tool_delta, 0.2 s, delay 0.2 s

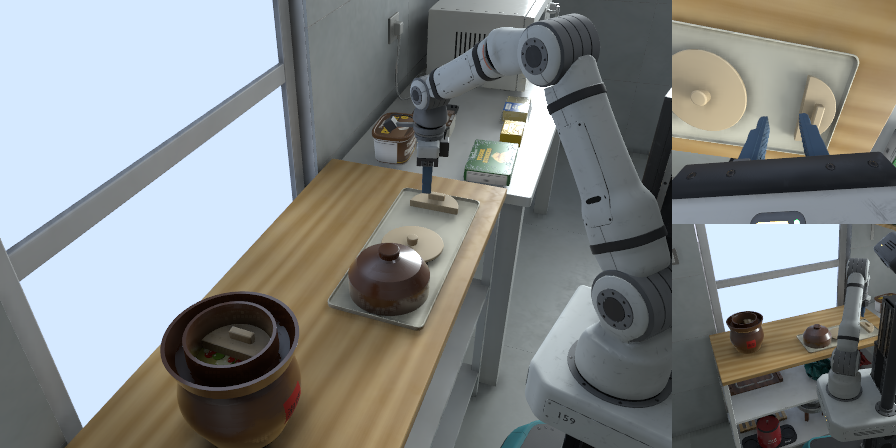R 179 722 1220, 0 100 -1, 17 1 99, 36. Base. Camera 819, -3 56 83, 100 5 0

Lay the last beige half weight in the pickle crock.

R479548510499500526500 B500500500
